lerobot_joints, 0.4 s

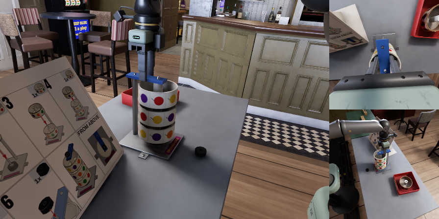R joints 8 31 8 67 -4 82 -1, 627 -36 214, 0 0 -100, 0 -100 0, 31. Torso joints 453. Camera 350 503 410, 33 -83 -45, -92 -40 5
{"j1.pos": 8.2, "j2.pos": 30.8, "j3.pos": 7.7, "j4.pos": 67.4, "j5.pos": -3.8, "j6.pos": 82.0, "j7.pos": -1.0, "grip.pos": 28, "t1.pos": 452.7}

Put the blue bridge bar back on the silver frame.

{"j1.pos": 8.3, "j2.pos": 30.8, "j3.pos": 7.7, "j4.pos": 67.5, "j5.pos": -3.8, "j6.pos": 82.0, "j7.pos": -1.1, "grip.pos": 45, "t1.pos": 452.7}
